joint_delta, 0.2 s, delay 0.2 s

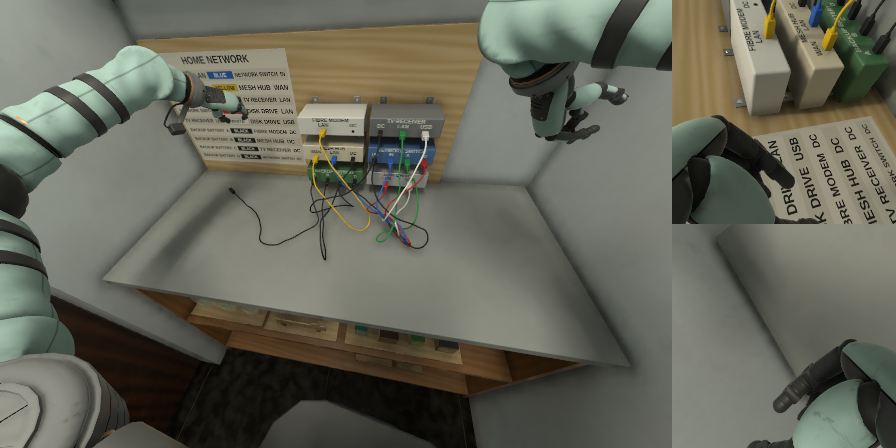R joints 128 42 -99 74 135 -141 -10, 600 -218 349, 38 -92 -7, -3 7 -100, 16, tips 13 20 105, 13 59 106, 6 37 62. L joints 86 88 -65 74 121 -50 -55, 666 477 270, 57 38 -73, -56 83 -1, 16, tips 13 -19 104, 13 -59 105, 5 -36 63. Torso joints 185. Base. Head 18 37. Camera 181 29 501, 63 25 -74, 31 -95 -6

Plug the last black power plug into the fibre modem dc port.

R501500500500501499500499t500500500i500500500m500500500 L451497491380544529417499t500501500i500500500m500500500 B500500500 E499500
